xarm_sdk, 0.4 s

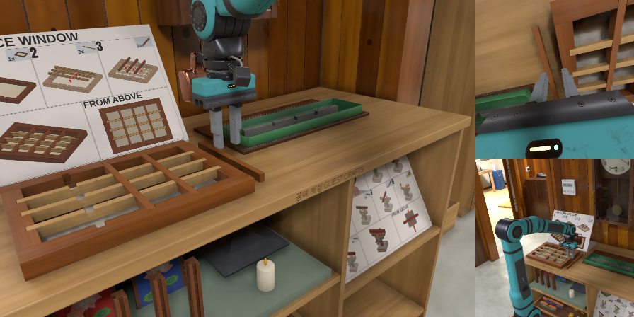R 541 179 65, 0 1 -100, -35 94 1, 28. Camera -112 325 307, 89 -23 -39, -26 -96 -4
arm.set_servo_cartesian([541.3, 178.6, 64.8, 179.4, -0.1, -159.5])
arm.set_gripper_position(214)

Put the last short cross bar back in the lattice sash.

arm.set_servo_cartesian([546.8, 163.2, 42.8, 179.9, 0.0, -159.4])
